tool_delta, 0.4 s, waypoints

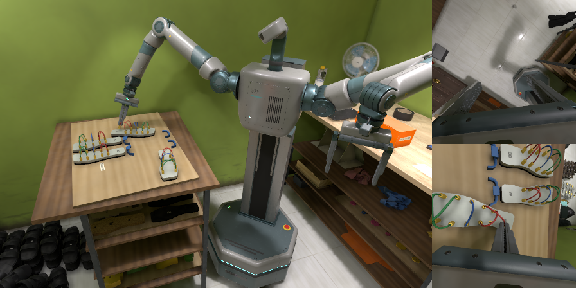R -525 749 1477, -30 91 -28, -91 -36 -22, 3. L 450 514 720, 0 100 0, -91 0 42, 128. Base. Camera 833, 2 51 86, 100 -4 0

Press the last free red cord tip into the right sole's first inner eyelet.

R494472489533530540497 L500500500 B500500500
